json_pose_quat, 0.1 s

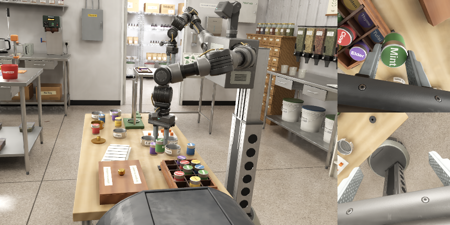R 319 -379 383, 0 0 -100, -48 -88 0, 110. L 535 493 146, 0 0 -100, 72 -69 0, 40. Base. Camera 783 1747 625, -21 -94 -26, -98 20 6
{"right": {"position": [0.319, -0.379, 0.383], "rotation": [0.000, 0.969, -0.247, -0.001], "gripper": 0.110}, "left": {"position": [0.535, 0.493, 0.146], "rotation": [0.001, 0.920, 0.393, -0.003], "gripper": 0.040}, "base": [0.000, 0.000, 0.000]}

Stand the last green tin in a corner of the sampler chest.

{"right": {"position": [0.319, -0.380, 0.383]}, "left": {"position": [0.521, 0.546, 0.146], "rotation": [-0.001, 0.920, 0.393, -0.002], "gripper": 0.033}}
